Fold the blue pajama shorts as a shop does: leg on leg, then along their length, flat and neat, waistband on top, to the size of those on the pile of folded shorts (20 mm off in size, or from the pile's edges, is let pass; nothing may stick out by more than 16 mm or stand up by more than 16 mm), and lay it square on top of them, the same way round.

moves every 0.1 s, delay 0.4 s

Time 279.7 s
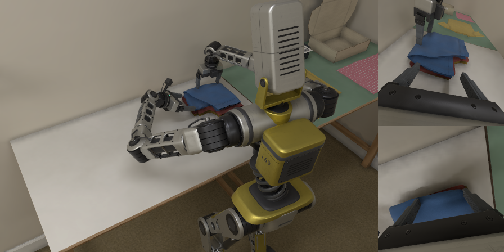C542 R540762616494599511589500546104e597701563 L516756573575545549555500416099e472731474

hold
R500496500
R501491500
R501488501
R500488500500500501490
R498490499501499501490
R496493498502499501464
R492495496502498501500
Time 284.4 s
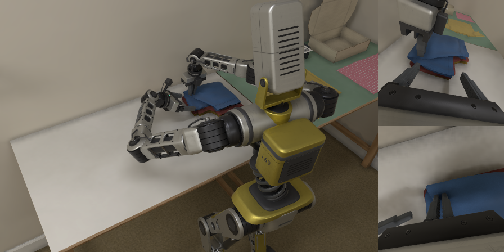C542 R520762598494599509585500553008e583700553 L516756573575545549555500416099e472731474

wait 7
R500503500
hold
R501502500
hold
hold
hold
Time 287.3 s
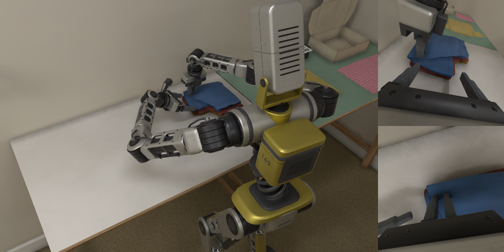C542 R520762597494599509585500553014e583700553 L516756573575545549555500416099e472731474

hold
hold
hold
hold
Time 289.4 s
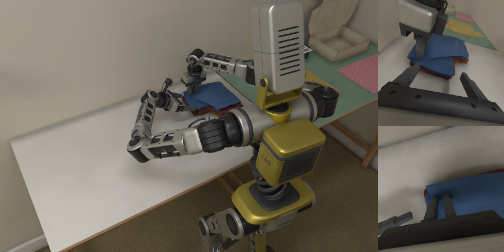C542 R520762597494599509585500553014e583700553 L516756573575545549555500416099e472731474

R502500501500501500507
R501501501
R501503501500500500507
hold
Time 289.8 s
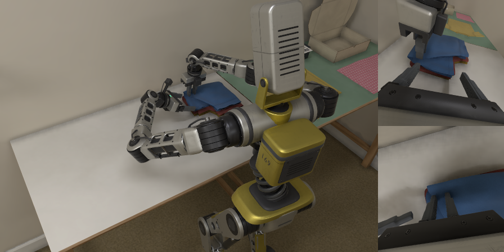C542 R520762597494599509585500553020e582700553 L516756573575545549555500416099e472731474

R501503501500500500506
R501504501
hold
hold
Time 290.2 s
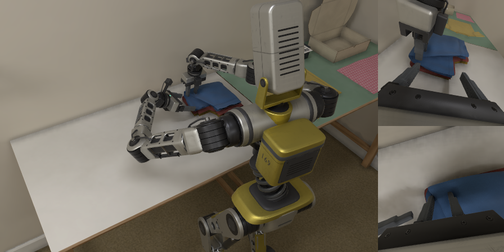C542 R520762597494599509585500553034e583700553 L516756573575545549555500416099e472731474

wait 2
R501490501500500499500
R502480502500500499494
R505482503499500499500
R509489504499500499492
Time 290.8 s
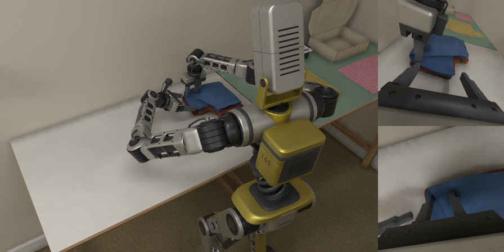C542 R520762597494599509585500553039e583701553 L516756573575545549555500416099e472731474

R516493509499501499500
R523495513498500500493
R528497515498500500500
R530498516499500499494
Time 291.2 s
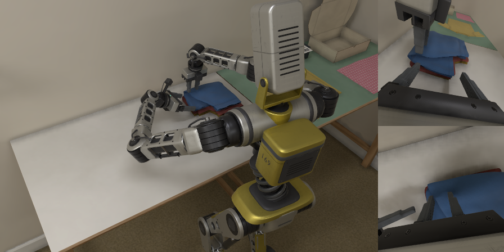C542 R521757598496600508585499553033e584698554 L516756574575545549555500416099e472731474

R529498515499500499500
R527499515498500499496
R525500514
R524501513
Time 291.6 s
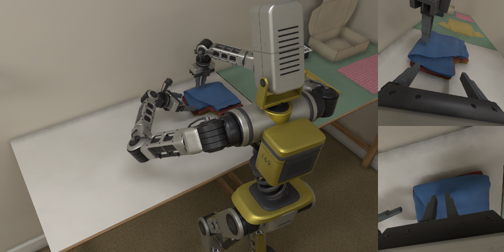C542 R530754603496600506585500553020e593697561 L516756574575545549555500416099e472731474

R524501513499500499500
R524502513499500499490
R523502513499500499500
R522504512
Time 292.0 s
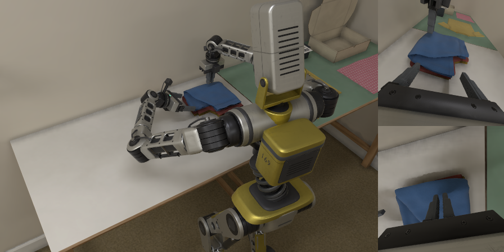C542 R543754611498600505585500553010e602697566 L516756574575545549555500416099e472731474

R514507507499500500500
R504510502
R500510501
R500510500
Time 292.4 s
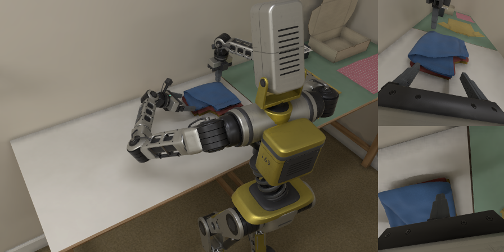C542 R552754616499600503585499553000e608697568 L516756574575545549555500416099e472731474

R500511500
R500510500
R500506500
hold
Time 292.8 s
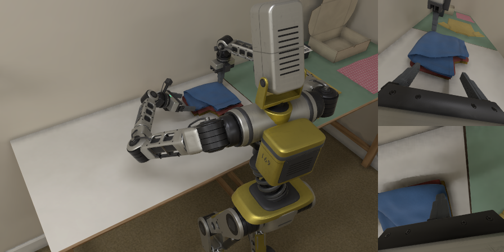C542 R556758618499600502585500553000e610699569 L516756574575545549555500416099e472731474

R500501500
hold
hold
R500502500
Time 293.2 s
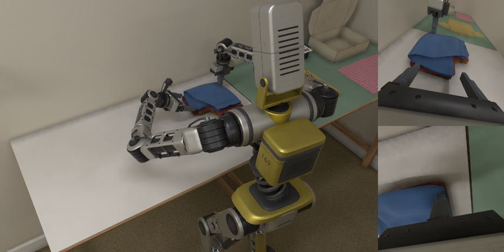C542 R556762618499600502585500553000e609700568 L516756574575545549555500416099e472731474

hold
R500502500
R500502500
hold
R500503501
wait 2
R500503500
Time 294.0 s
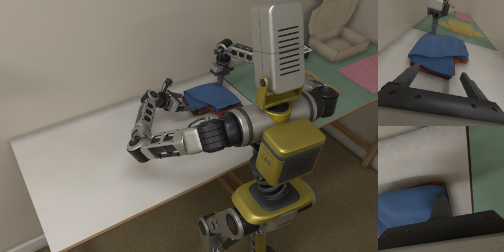C542 R556762618499600503585500553000e609701568 L516756573575545549555500416099e472731474

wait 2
R500493500
R500485500500501500514
R500480500501501500509
R500479497501501501521
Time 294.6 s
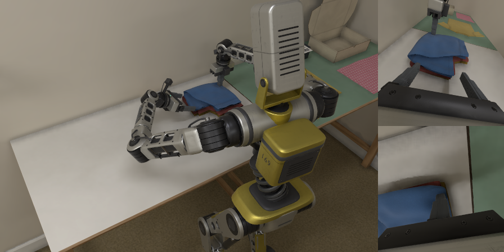C542 R556763618499600503585500553000e609701568 L516756573575545549555500416099e472731474

R501478490502503501500
R502478481503505502540
R504480473504506502530
R505482468505506502515
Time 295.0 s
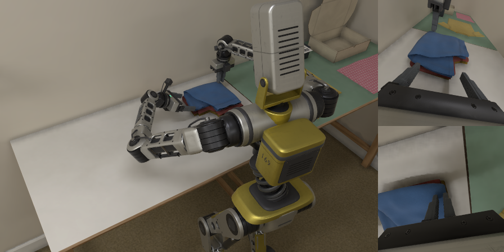C542 R556756618499600504585499552008e611698569 L516756574575545549555500416099e472731474

R506486467505504502500
R506489467504502503509
R506491467504501503500
R507491467505501502508
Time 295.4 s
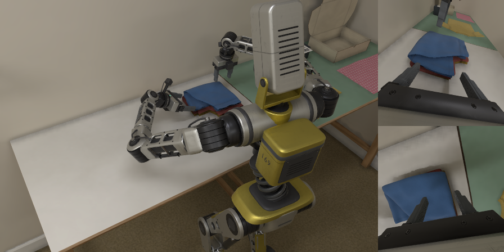C542 R557747609496599509589499545075e622695572 L516756574575545549555500416099e472731474

R508492467504501501500
R508494467504501502508
R508495469504502502500
R508496470504501501506
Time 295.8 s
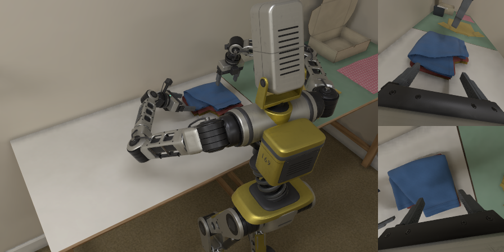C542 R560742594492598517591500542092e634693572 L516756574575545549555500416099e472731474

R507497472503501501500
R507498474503501502504
R507499478
R506500481502500501500
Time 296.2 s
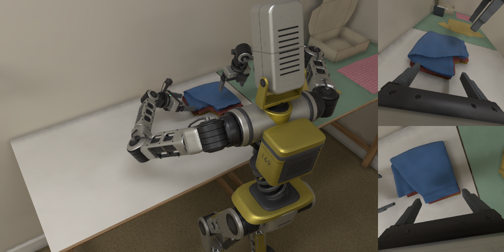C542 R564739580490596525592500540106e641692572 L516756574575545549555500416099e472731474

R503500489
hold
hold
hold
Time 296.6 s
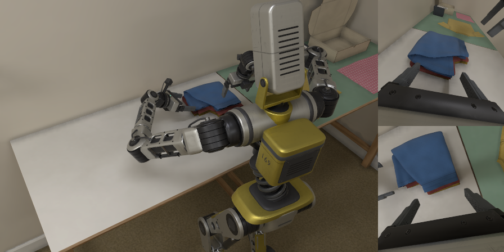C542 R567738569488595529592500539110e644691571 L516756574575545549555500416099e472731474

hold
L498496497499500503504
L496492493498500505503
L494490491497500507500
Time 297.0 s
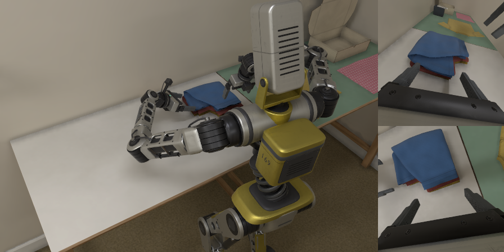C542 R568738568487595530592500540110e644691571 L516756574575545549555500416099e472731474

L494490489496500508500
L495488487496500508500
L495487484496500509504
L495487482496499511500
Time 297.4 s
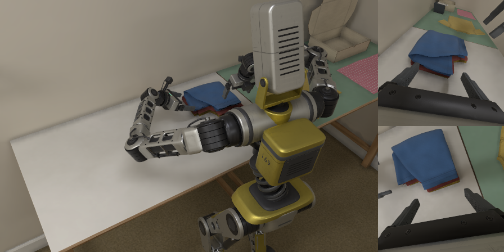C542 R568738568487595530592500540110e644691571 L515754571572550548555501417102e471729473

L496488480496499511500
L497489477496499511500
L499489475496499512500
L501489473496500512500
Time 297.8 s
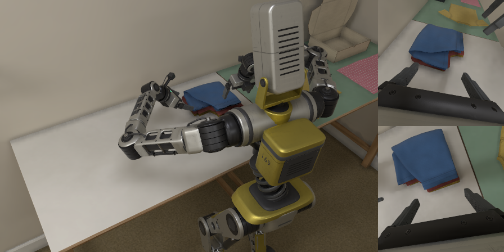C542 R568738568487595530592500540110e644691571 L512748565564562545555503417106e466722470

L501489472496500511503
L502491472497499510500
L504492472497499510500
L505493473496500509500
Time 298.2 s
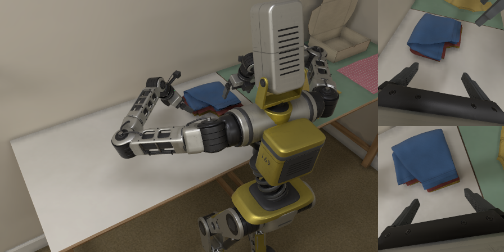C542 R568738568487595530592500540110e644691571 L511743555551575542556508418106e462715465

L505495475497500508500
L504496478498499507500
L504497481498499506500
L503498489498500503500
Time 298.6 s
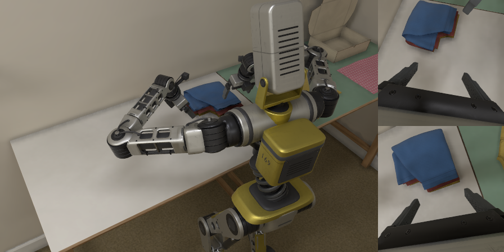C542 R568738568487595530592500540110e644691571 L513739542538584538555513418109e459709459

L501499497499501501500
hold
hold
hold
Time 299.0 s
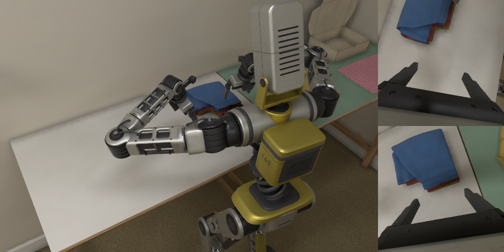C542 R568738568487595530592500540110e644691571 L515738534529589536555515418109e458706457

hold
hold
hold
hold
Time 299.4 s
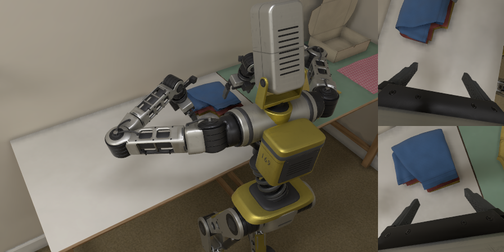C542 R568738568487595530592500540110e644691571 L515738533528589535554515417109e458706457

hold
hold
hold
hold
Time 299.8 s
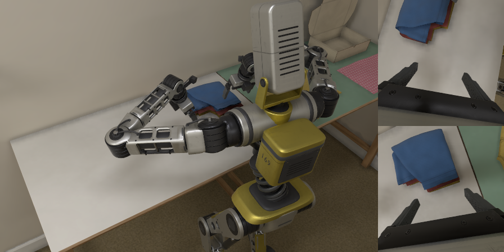C542 R568738568487595530592500540110e644691571 L515738533529589535554515417109e458706457

hold
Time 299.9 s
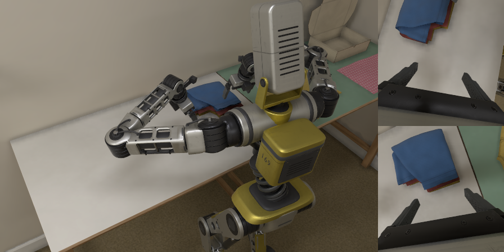C542 R568738568487595530592500540110e644691571 L515738533529589535554515417109e458706457

hold
hold
hold
hold
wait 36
done
